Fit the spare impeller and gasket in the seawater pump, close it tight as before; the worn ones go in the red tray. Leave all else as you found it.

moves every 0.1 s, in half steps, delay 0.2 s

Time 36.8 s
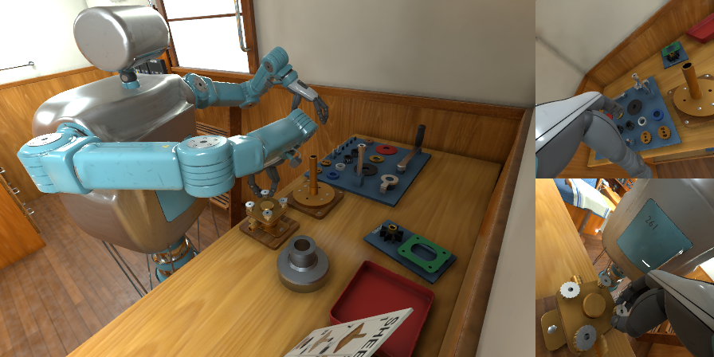C533 R489617412500600501400500503016t516530624i524560625m505560625e469560364 L527591480500600500405500531096t515512623i521394624m504394625e472582540

R500498500497386499500t501528489m500487494
R500500500499386498500
R500500500500386500500
R500500500500386500500e499478492
R500500500500386500500e501492472
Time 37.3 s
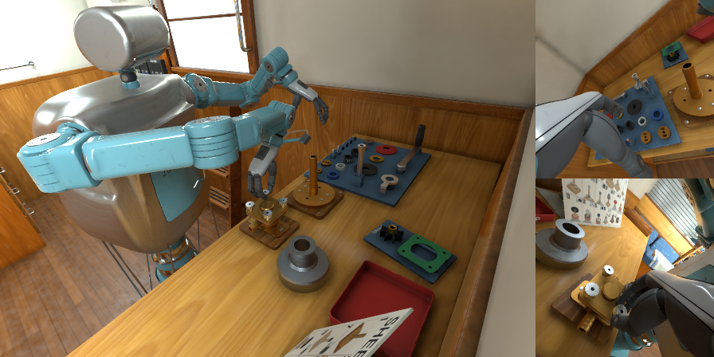C533 R489617412500600501447500415015t517530624i524560625m505559625e469555374 L527591480500600500405500531096t515512623i521394624m504394625e472582540

R500500500502386499500t500528488e502496457
R500500500502386499500e501496449
R500500500502384499500e499508437
R498500501502386499500e495522419
R498500501502386499500e490522410
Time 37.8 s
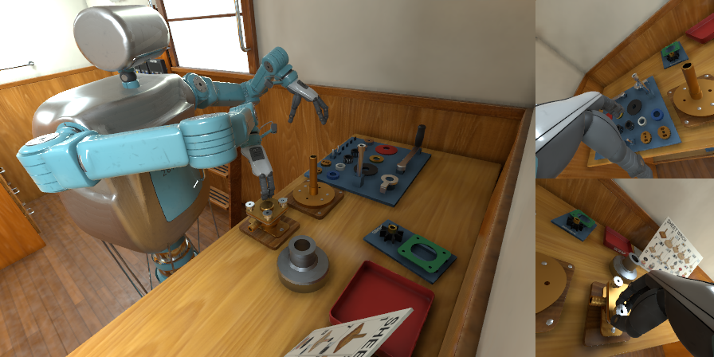C533 R489617412499600500547500412015t517530624i524560625m505560625e469554363 L527591480500600500405500531096t515512623i521394624m504394625e471582540

R500500500500386500500t499527489
R498500501500386500500e474496399
R498500501500386500500
R497500499503386501500
R497500499503388501500
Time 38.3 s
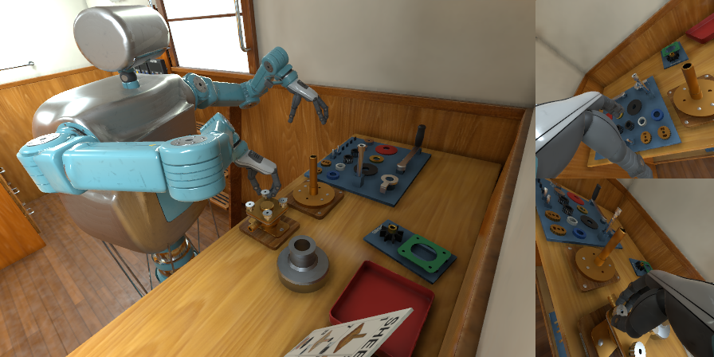C533 R489617412500600499600500497015t515530623i524560625m505560625e464555339 L527591480500600500405500531096t515512623i521394624m504394625e471582540

R497500499501388502500e464468438
R497500499501404502500t500514496i498493498m501493497e477450470
R499500498503430501500t501500500i500499500m500499500
R499498498503462501500t500499500i500501500m499500500
R500498500503494501500t500499500i500501500m499501500
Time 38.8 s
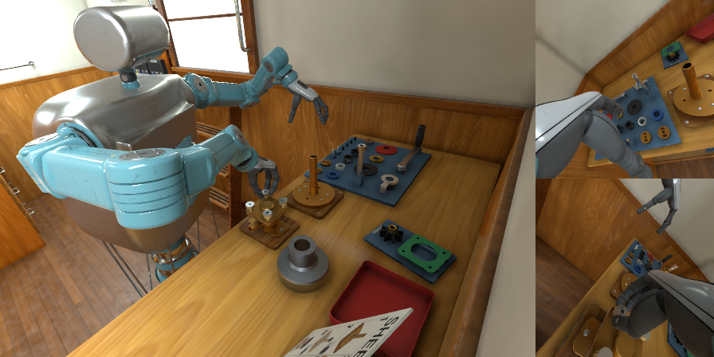C533 R489617413500600498561501580016t515530624i524561625m505561625e457547326 L527591480500600500405500531096t515512623i521394624m504394625e472582540

R498496501501528502500t500499500i500502500m500502500e501516497
R500492500501564502500t500498500i500502500m500502500e506552500
R502490499500590500500t500495500i500507500m501507499e517552518
R502492499499604498500t500496500m501508499
R501496502499612498500m502506500
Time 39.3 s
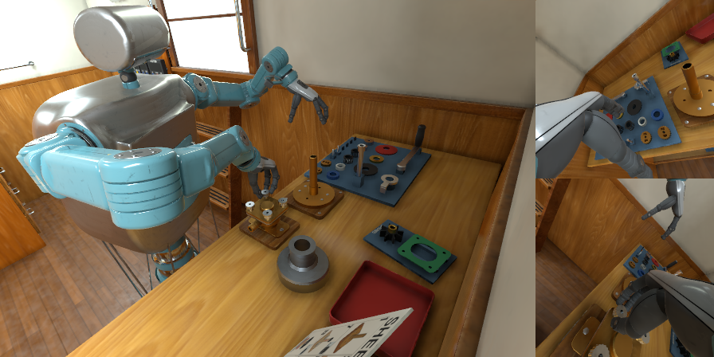C533 R488616412499600499576501565023t515527624i524564625m505564626e458554327 L527591480500600500405500531096t515512623i521394624m504394625e472582540

R501500502500616500500m501502500
R502500499500616500500t500500501m501499500e538498603
R499500498499614498500e530492604
R500500500497614499500e521500598
R498500501498616501500e513510593
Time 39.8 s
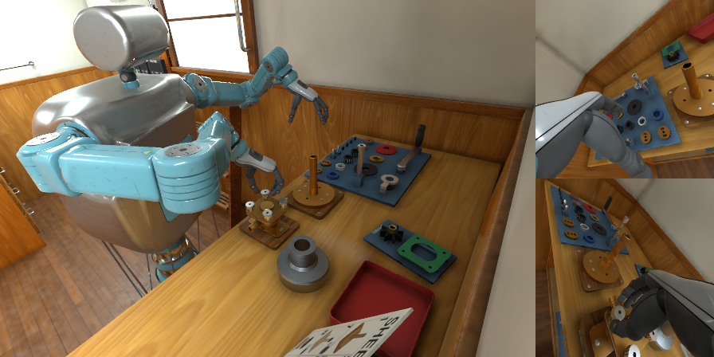C533 R489615412499600501598502478032t515523624i524570625m506571625e466556345 L527591480500600500405500531096t515512623i521394624m504394625e472582540

R497502499498616501500e507494582
R497500499498614501500e502476573
R500500500498614501500e498474562
R500498500500614500500e497484547
R500500500500614500500e497500528
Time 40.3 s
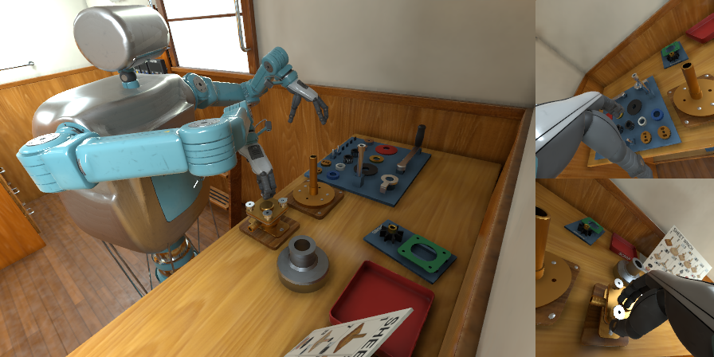C533 R489615412500600500518500402031t515524625i524570625m507570625e469554370 L527591480500600500405500531096t515512623i521394624m504394625e472582540

R500500500500614500500
R500500500500614500500
R498500501500614500500
R500500500499614498500
R499500498500614500500
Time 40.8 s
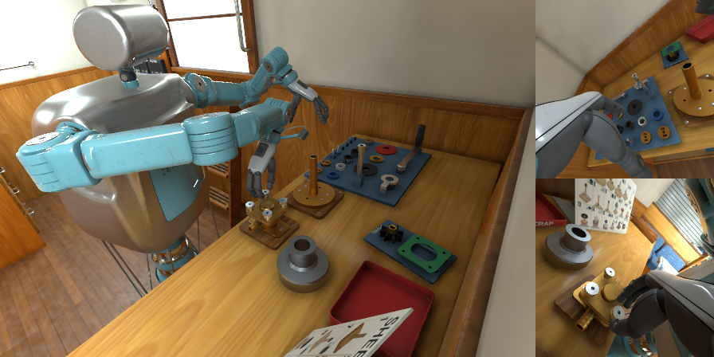C533 R489615412500600501430500428031t515524625i524570625m507570625e469556373 L527591480500600500405500531096t515512623i521394624m504394625e471582540

R499500498500614500500
R500500500500614500500
R500502500500614500500
R500504500500614500500
R500506500500610500500t500504500i500496500m500497500
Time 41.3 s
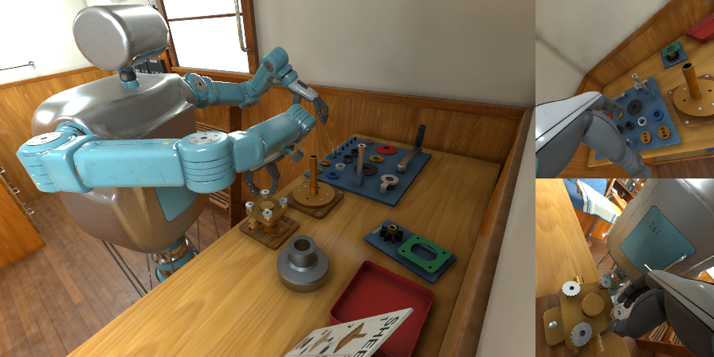C533 R488615412501600500407501536031t515524625i524570625m507570625e468561351 L527591480500600500405500531096t515512623i521394624m504394625e471582540

R500508500502594499500t500506500i500495500m500496500
R498508501502570499500t500506500i500495500m500496500
R498504501502538499500t500506500i500494500m500496500
Rt500500499i500495500m500496500
Ri500494500m500495500
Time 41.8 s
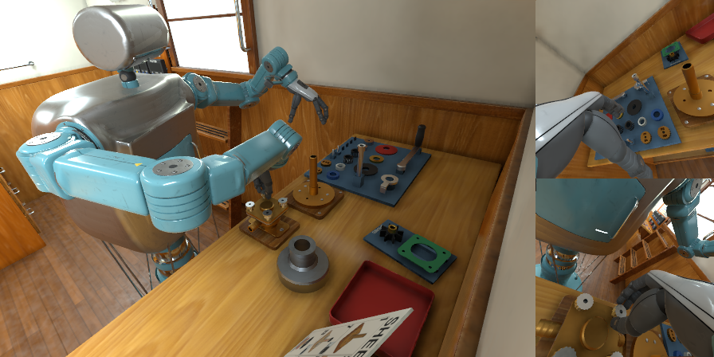C533 R488617412500600499463501593023t515528625i524565626m507566625e461559333 L527591480500600500405500531096t515512623i521394624m504394625e471582540

Ri500499499m500495500
R500502500500494500500m500498500
R499502498500474500500t502514497i498493498m499496498
R499500498500448500500t503525492i497487496m499491495
R499500498498420501500
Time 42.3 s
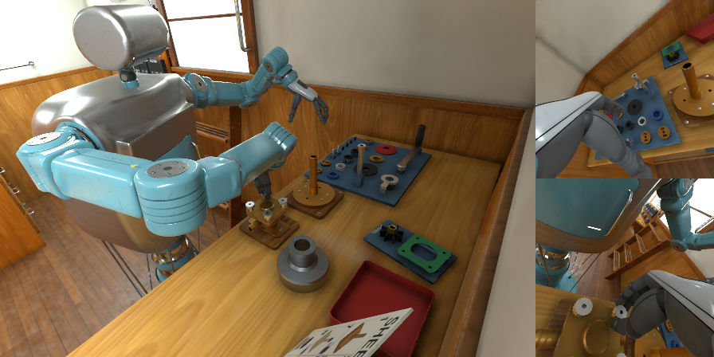C533 R488617413500600500462500592020t515527624i524561625m507562625e462560334 L527591480500600500405500531096t515512623i521394624m504394625e471582540

R500500500498398501500t502522493m500491496
R500500500500388500500
R500500500500386500500t502525491i498486495m500490495
R500500500499386498500t502528489i498485494m499488494
R500500500499386498500t503531488i497483494m499487494
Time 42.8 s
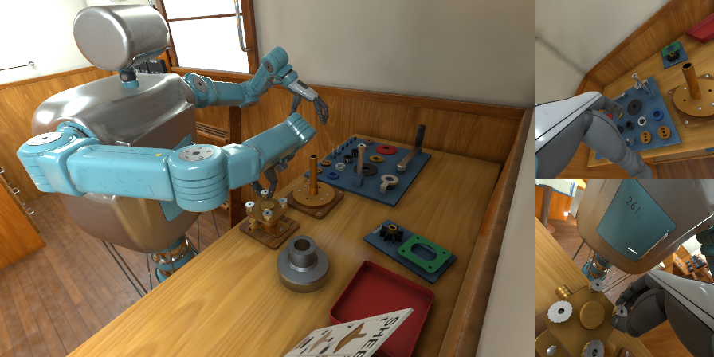C533 R488617412500600500410500543016t515529624i524560625m506561624e468562352 L527591480500600500405500531096t515512623i521394624m504394625e471582540

R500500500499386498500
R500500500499386498500
R500500500499386498500t502531487
R500500500499386498500
R500500500499386498500
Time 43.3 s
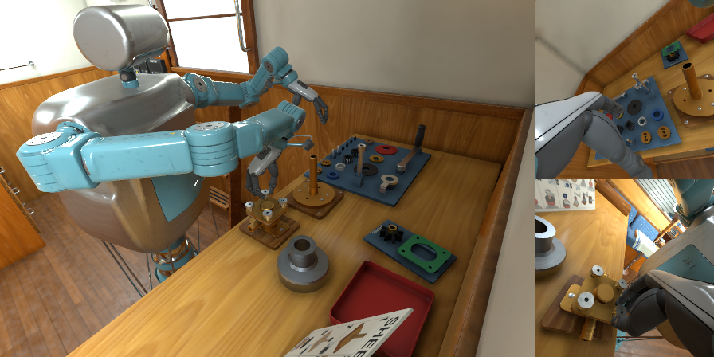C533 R489616412500600501424501435015t515530624i524560626m505560624e469558373 L527591480500600500405500531096t515512623i521394624m504394625e471582540

R498500501500386500500e501478485
R498500501500386500500e502492470
R500500500500386500500e501496455
R498500501502386499500e501502441
R498500501502384499500e498510427
